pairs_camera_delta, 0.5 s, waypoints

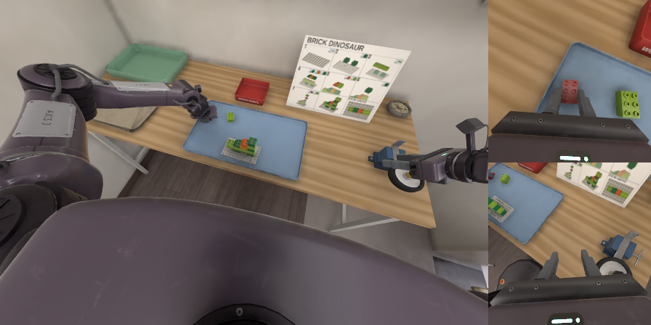R 448 -6 483, -20 -10 97, 94 -31 16, 44. L -180 -232 815, -3 -10 99, 100 -5 3, 31. Camera 635, 0 -47 -89

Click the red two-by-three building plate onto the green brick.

R: position x=+0 y=+0 z=+0 | L: position x=+13 y=-17 z=-60 rotation rx=+0.0 ry=+3.8 rz=+7.3 grip=-30
